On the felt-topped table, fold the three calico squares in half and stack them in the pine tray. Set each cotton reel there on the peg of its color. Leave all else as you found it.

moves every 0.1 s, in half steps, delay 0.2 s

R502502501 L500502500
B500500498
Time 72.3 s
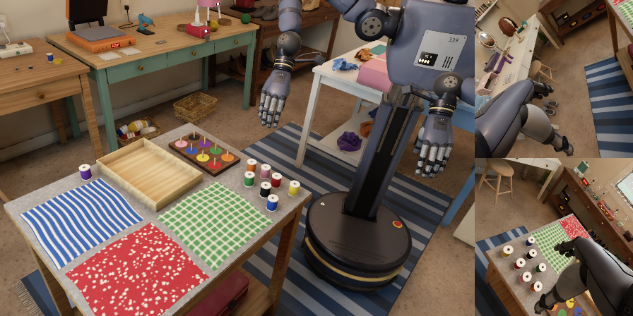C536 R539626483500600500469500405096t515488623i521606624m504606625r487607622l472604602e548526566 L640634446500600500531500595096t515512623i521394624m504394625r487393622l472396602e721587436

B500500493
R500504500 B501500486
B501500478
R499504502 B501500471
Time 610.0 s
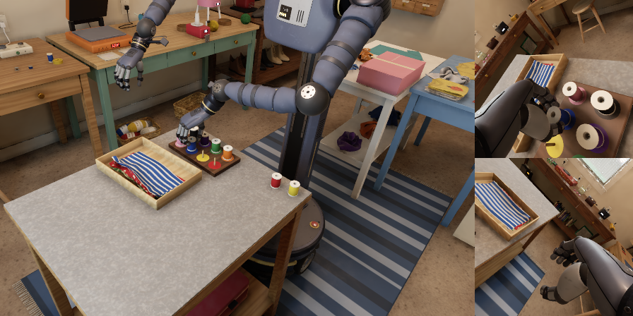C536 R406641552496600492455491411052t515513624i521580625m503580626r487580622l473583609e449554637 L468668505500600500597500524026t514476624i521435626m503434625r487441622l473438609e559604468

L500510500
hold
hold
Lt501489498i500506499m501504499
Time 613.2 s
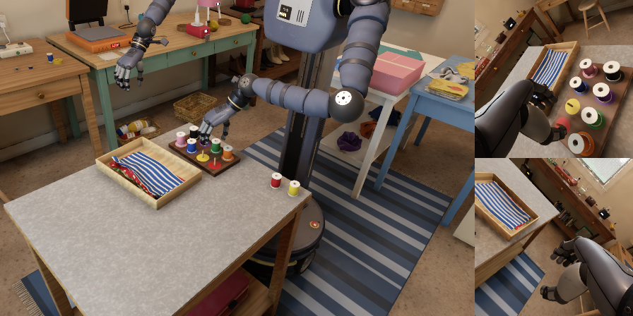C536 R406641552496600492455491411052t515513624i521580625m503580626r487580622l473583609e449553637 L491656493500600500596500527047t515484624i521422626m504423625r487422622l473420610e580599452

L567504466500498500500
L567504466e566474478
L565504466500498500500e565470480
L565504468500498500500e566468485
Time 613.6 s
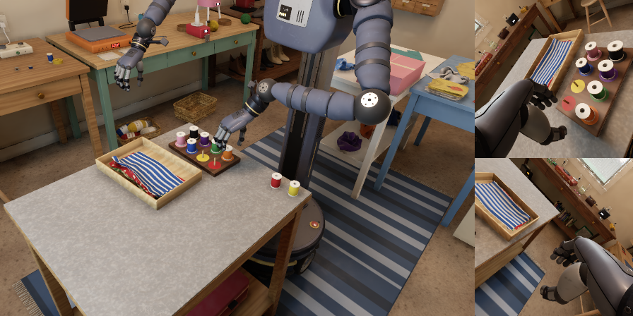C536 R406641552496600492455491411052t515513624i521580625m503580626r487580622l473583609e449554637 L505657485500600500596500529047t515484624i521422626m504423625r487422622l473420610e595596447

L565504468501498498500
L565506468501498498500
L565506466500498500500
L565504466500498500500
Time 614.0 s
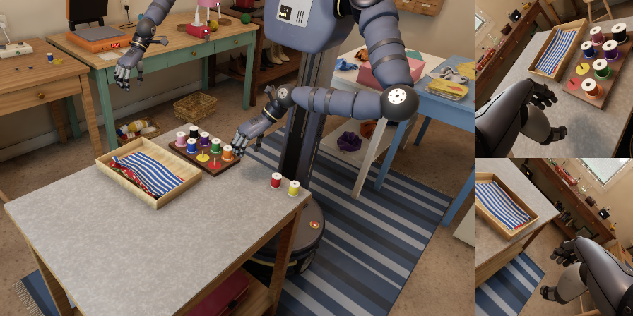C536 R406641552496600492455491411052t515513624i521580625m503580626r487580622l473583609e449554638 L521657477500600500595500530047t515484624i521422626m504423625r487422622l473420610e614589444

L567506468500498500500
L565506468500498500500
L565506468500496500500
L563506467
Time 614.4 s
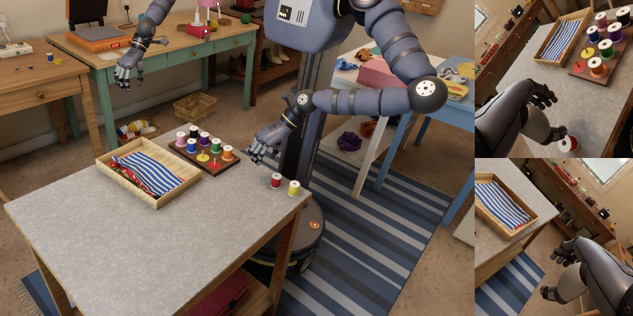C536 R406641552496600492455491411052t515513624i521580625m503580626r487580622l473583609e449554638 L535658470500600500595500531047t515484624i521422626m504423625r487422622l473420610e628581444

L560510471
L555510471500498500500
L548514476500496500500
L541516478
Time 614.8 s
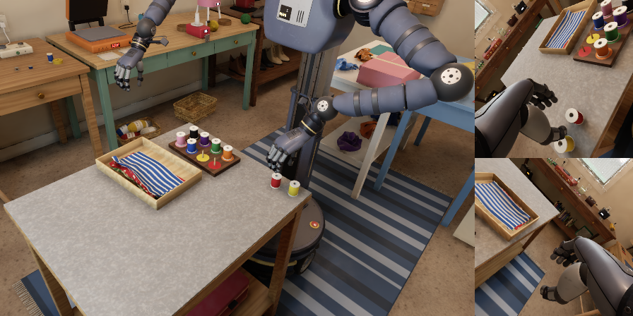C536 R406641552496600492455491411052t515513624i521580625m503580626r487580622l473583609e449554638 L547659464500600500594500533047t515484624i521422626m504423625r487422622l473420610e637575446

L531518484
L522518489
L514520493
L509520496e499492496
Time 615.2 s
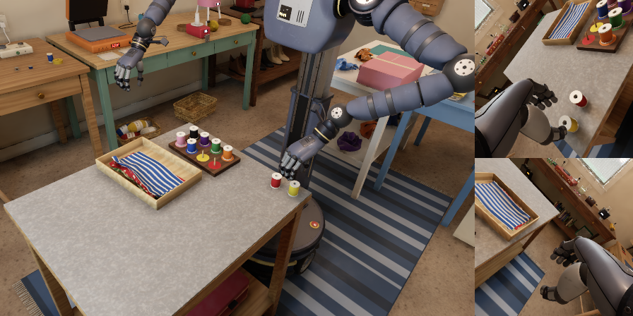C536 R406641552496600492455491411052t515513624i521580625m503580626r487580622l473583609e449554638 L556661459500600500594500534047t515484624i521422626m504423625r487422622l473420610e643570448

Le497496497
hold
hold
L500502500
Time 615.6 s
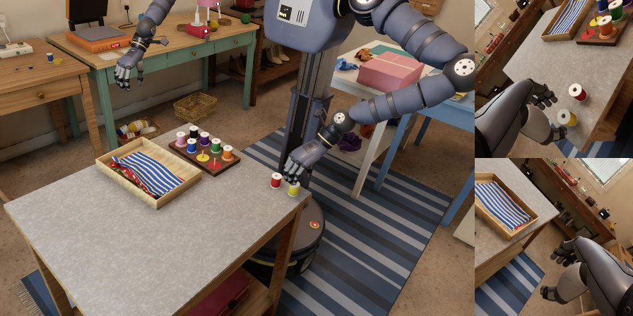C536 R406641552496600492455491411052t515513624i521580625m503580626r487580622l473583609e449554638 L558664458500600500594500535047t515484624i521422626m504423625r487422622l473420610e643570448

L500504500
L500512500
L500518500
L502522501
L502522501
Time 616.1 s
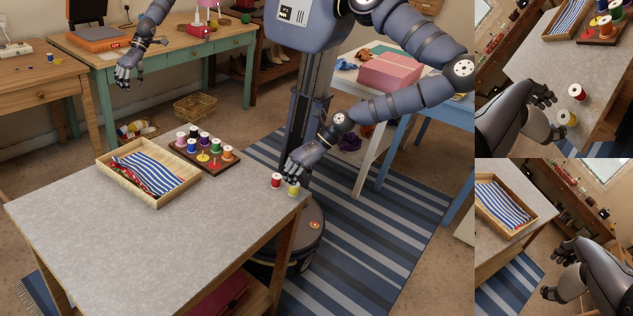C536 R406641552496600492455491411052t515513624i521580625m503580626r487580622l473583609e449554638 L558665458500600500594500535047t515484624i521422626m504423625r487422622l473420610e643570448

L500522500500498500500
L500522500
L502522501
L499520502
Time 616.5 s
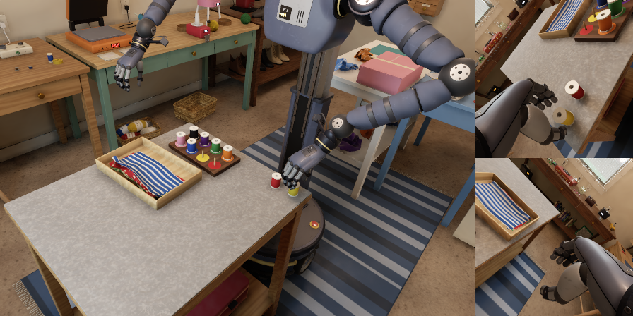C536 R406641552496600492455491411052t515513624i521580625m503580626r487580622l473583609e449554638 L558669458500600500594500535047t515484624i521422626m504423625r487422622l473420610e642573448

L499518502
L500514500
hold
L500504500
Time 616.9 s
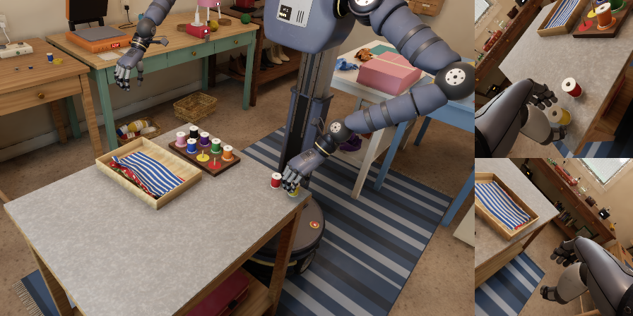C536 R406641552496600492455491411052t515513624i521580625m503580626r487580622l473583609e449554638 L558673458500600500594500535047t515484624i521422626m504423625r487422622l473420610e641576449

Lt500495500i500505500m500504500r500505500l500502500
Lt500494500i500506500m500505500r500506500l500503500
Lt500494500i500506500r500506500l500503500
Lt500495500i500506500m500505500r500506499l500503500
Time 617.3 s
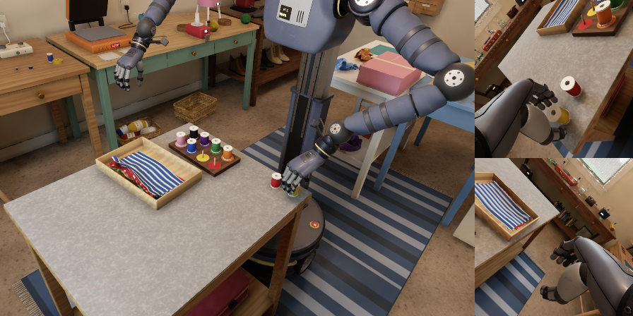C536 R406641552496600492455491411052t515513624i521580625m503580626r487580622l473583609e449554638 L558674458500600500594500535045t515483625i521423626m504423625r487423622l473421610e641576449

Lt500496500i500506500m500504500r500506500l500504500
Lt500496500i500506500m500505500r500506500
Lt500495500i500507500m500505501r500505500l500504500
Lt500500499i500501499m500505500r500506500l500504500
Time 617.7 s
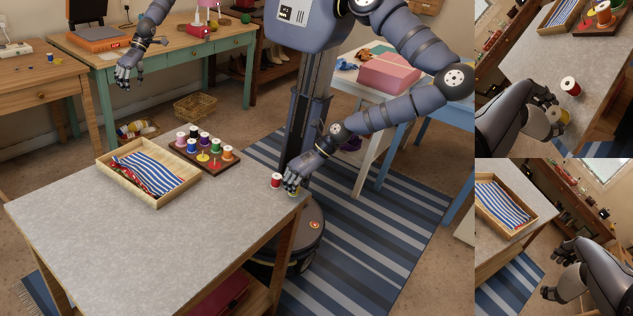C536 R406641552496600492455491411052t515513624i521580625m503580626r487580622l473583609e449554638 L558674458500600500594500535031t515477625i521432626m504430625r487432622l473425610e641576449

Lm500505500r500506500l500504500
Lt500494499i500505499m500501499l500510500
Lt501487498i500508499
Lt501485498i500509499m501501499
